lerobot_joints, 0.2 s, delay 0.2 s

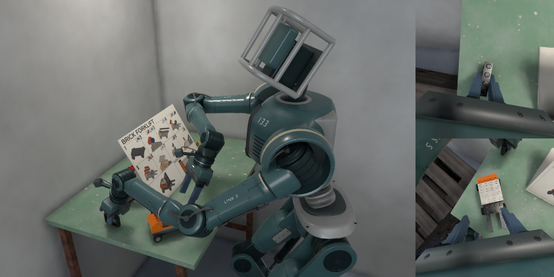R joints 85 17 -95 125 -125 85 86, 358 29 142, 41 19 -89, 41 -91 0, 72. L joints 54 3 -50 58 -144 72 9, 631 15 33, 37 -20 -90, -49 -87 -1, 15. Torso joints 317. Base. Camera 225 983 802, 6 -90 -43, -100 -5 -3
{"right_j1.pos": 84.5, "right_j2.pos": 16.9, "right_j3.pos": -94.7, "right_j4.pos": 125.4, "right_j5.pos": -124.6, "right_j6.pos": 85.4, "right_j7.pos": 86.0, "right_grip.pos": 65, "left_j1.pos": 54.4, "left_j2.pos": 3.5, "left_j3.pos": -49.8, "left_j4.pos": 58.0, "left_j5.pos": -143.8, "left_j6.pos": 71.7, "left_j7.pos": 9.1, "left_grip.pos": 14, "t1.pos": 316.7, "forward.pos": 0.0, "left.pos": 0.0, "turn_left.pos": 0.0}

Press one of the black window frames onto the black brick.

{"right_j1.pos": 84.5, "right_j2.pos": 16.9, "right_j3.pos": -94.7, "right_j4.pos": 125.4, "right_j5.pos": -124.6, "right_j6.pos": 85.4, "right_j7.pos": 86.0, "right_grip.pos": 65, "left_j1.pos": 53.4, "left_j2.pos": 7.9, "left_j3.pos": -49.9, "left_j4.pos": 64.0, "left_j5.pos": -136.4, "left_j6.pos": 73.5, "left_j7.pos": -3.7, "left_grip.pos": 0, "t1.pos": 316.7, "forward.pos": 0.0, "left.pos": 0.1, "turn_left.pos": 0.0}
